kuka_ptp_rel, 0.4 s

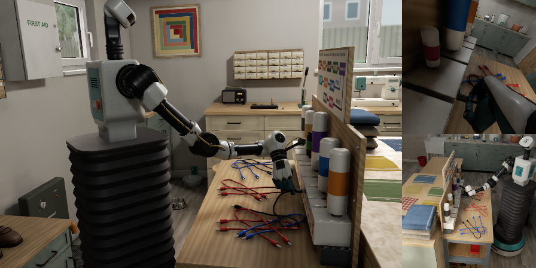R joints 35 11 49 -30 -98 139, 482 -464 69, 21 -27 -94, -77 -63 0, 0, tips 18 40 105, 19 55 108, 7 45 62, -10 43 56, -22 42 51. Torso joints 425. Base. Camera -472 -1286 593, 53 82 -22, 83 -55 -4

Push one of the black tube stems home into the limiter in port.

PTP_REL {A1 -3.13, A2 -0.06, A3 5.10, A4 0.24, A5 -1.98, A6 -0.55}
SET_base({forward 0.3, left -0.2, turn_left 0.01})
